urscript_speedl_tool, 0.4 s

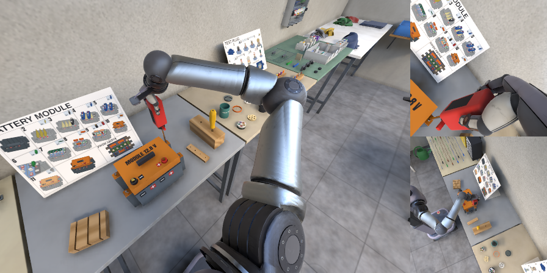R -176 351 441, 3 100 4, -68 0 73, 35, tips 15 14 104, 17 62 106, 3 62 105, -11 61 102. Base. Head -48 49. Camera 646, 0 75 66, 100 0 0

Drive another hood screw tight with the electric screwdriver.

speedl(in_tool([0.002, 0.000, 0.000, 0.01, 0.00, 0.03]), a=5)
rq_move(189)
set_thumb([0.000, 0.000, 0.000])
set_index([0.000, 0.000, 0.000])
set_middle([0.000, 0.000, 0.000])
set_ring([0.000, 0.000, 0.000])
set_base([0.000, 0.000, 0.000])
set_head([0.00, 0.00])
